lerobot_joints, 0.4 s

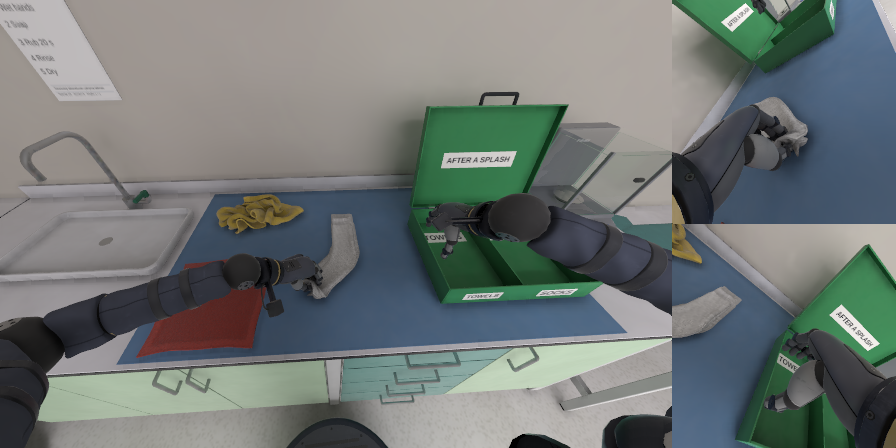R joints 53 75 -50 132 48 -73 58, 489 -297 1075, 14 -1 -99, 99 -4 14, 80, tips 15 -1 124, 21 94 125, 3 95 125, -13 95 122, -28 96 107. L joints 57 43 -81 112 54 -39 12, 475 28 924, 10 -16 -98, -49 85 -19, 0, tips 17 -45 121, 21 -61 125, 4 -60 125, -12 -56 122, -28 -58 109. Torso joints 760. Base. Head -6 43. Camera 132 -8 1477, 73 -7 -68, -10 -100 0
{"right_j1.pos": 52.7, "right_j2.pos": 74.8, "right_j3.pos": -50.4, "right_j4.pos": 131.6, "right_j5.pos": 47.8, "right_j6.pos": -73.3, "right_j7.pos": 58.4, "right_grip.pos": 84, "right_thumb_x.pos": 15.0, "right_thumb_y.pos": -0.8, "right_thumb_z.pos": 124.4, "right_index_x.pos": 21.1, "right_index_y.pos": 94.3, "right_index_z.pos": 125.3, "right_middle_x.pos": 3.5, "right_middle_y.pos": 94.5, "right_middle_z.pos": 125.3, "right_ring_x.pos": -12.7, "right_ring_y.pos": 94.7, "right_ring_z.pos": 121.6, "right_little_x.pos": -27.6, "right_little_y.pos": 95.5, "right_little_z.pos": 106.8, "left_j1.pos": 57.2, "left_j2.pos": 42.9, "left_j3.pos": -80.9, "left_j4.pos": 111.8, "left_j5.pos": 53.8, "left_j6.pos": -38.9, "left_j7.pos": 12.2, "left_grip.pos": 1, "left_thumb_x.pos": 16.7, "left_thumb_y.pos": -44.8, "left_thumb_z.pos": 121.4, "left_index_x.pos": 20.9, "left_index_y.pos": -60.9, "left_index_z.pos": 125.1, "left_middle_x.pos": 4.0, "left_middle_y.pos": -59.8, "left_middle_z.pos": 124.9, "left_ring_x.pos": -12.3, "left_ring_y.pos": -55.8, "left_ring_z.pos": 121.9, "left_little_x.pos": -28.0, "left_little_y.pos": -57.7, "left_little_z.pos": 109.4, "t1.pos": 760.4, "forward.pos": 0.0, "left.pos": 0.0, "turn_left.pos": 0.0, "pan.pos": -5.7, "tilt.pos": 43.0}

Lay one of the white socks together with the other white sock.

{"right_j1.pos": 52.7, "right_j2.pos": 74.9, "right_j3.pos": -50.4, "right_j4.pos": 131.6, "right_j5.pos": 47.8, "right_j6.pos": -73.2, "right_j7.pos": 58.4, "right_grip.pos": 84, "right_thumb_x.pos": 14.7, "right_thumb_y.pos": -1.0, "right_thumb_z.pos": 124.4, "right_index_x.pos": 21.1, "right_index_y.pos": 94.5, "right_index_z.pos": 125.3, "right_middle_x.pos": 3.5, "right_middle_y.pos": 94.7, "right_middle_z.pos": 125.3, "right_ring_x.pos": -12.7, "right_ring_y.pos": 94.9, "right_ring_z.pos": 121.6, "right_little_x.pos": -27.5, "right_little_y.pos": 95.6, "right_little_z.pos": 107.1, "left_j1.pos": 66.5, "left_j2.pos": 31.6, "left_j3.pos": -82.3, "left_j4.pos": 109.4, "left_j5.pos": 59.2, "left_j6.pos": -65.0, "left_j7.pos": 22.8, "left_grip.pos": 0, "left_thumb_x.pos": 16.9, "left_thumb_y.pos": -56.7, "left_thumb_z.pos": 116.3, "left_index_x.pos": 20.5, "left_index_y.pos": -50.1, "left_index_z.pos": 121.4, "left_middle_x.pos": 3.9, "left_middle_y.pos": -55.5, "left_middle_z.pos": 123.4, "left_ring_x.pos": -12.4, "left_ring_y.pos": -55.6, "left_ring_z.pos": 121.9, "left_little_x.pos": -27.9, "left_little_y.pos": -57.6, "left_little_z.pos": 109.4, "t1.pos": 760.6, "forward.pos": 0.0, "left.pos": 0.0, "turn_left.pos": 0.0, "pan.pos": -5.7, "tilt.pos": 43.0}
